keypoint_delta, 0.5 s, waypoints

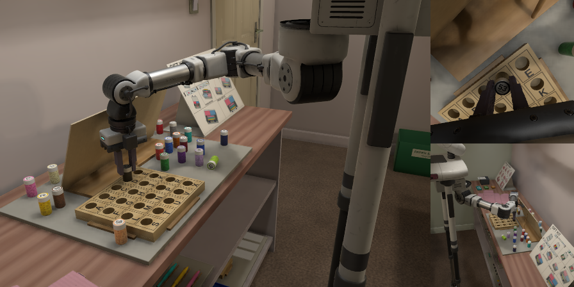R -247 451 891, -5 100 7, 77 -1 64, 25. Base. Camera 525, 0 39 92, 100 1 0

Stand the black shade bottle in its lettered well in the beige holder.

R500507500491500493508500507 B500500500
